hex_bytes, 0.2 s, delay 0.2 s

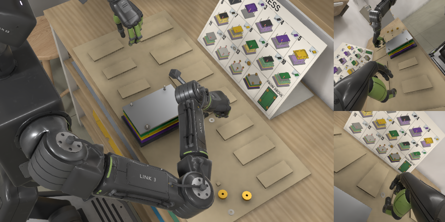R 135 1146 805, -1 100 1, 84 0 54, 12, tips 17 28 106, 17 66 108, 7 44 74, -10 40 66, -21 39 60. L -135 1063 1061, 1 100 0, -72 1 70, 30, tips 15 -25 125, 24 -69 126, 6 -70 126, -10 -40 66, -21 -39 60. Base. Camera 1191, 0 81 58, 100 0 0

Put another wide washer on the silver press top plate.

800800800800800800DFE800800800800800800800800800800800800800800800800800800800800800B22800800800800800800800800800800800800800800800800800800
